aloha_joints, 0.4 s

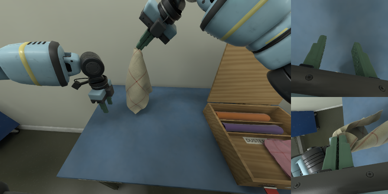R joints 133 12 -69 68 -79 74 57, 603 60 347, 24 64 -73, 14 -76 -63, 2. L joints 143 41 -115 103 106 -78 -33, 511 216 100, 0 0 -100, 100 1 0, 45. Torso joints 378. Base. Head 5 42. Camera 208 7 447, 74 6 -67, 9 -100 0
[2.489, 0.722, -2.001, 1.799, 1.842, -1.365, -0.584, 0.41, 2.315, 0.208, -1.199, 1.186, -1.375, 1.296, 0.998, 0.02, 0.378, 0.000, 0.000, 0.000, 0.086, 0.732]

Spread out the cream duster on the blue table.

[2.489, 0.722, -2.001, 1.799, 1.842, -1.365, -0.584, 0.41, 2.312, 0.213, -1.194, 1.201, -1.374, 1.277, 1.060, 0.00, 0.378, 0.000, 0.000, 0.000, 0.084, 0.732]
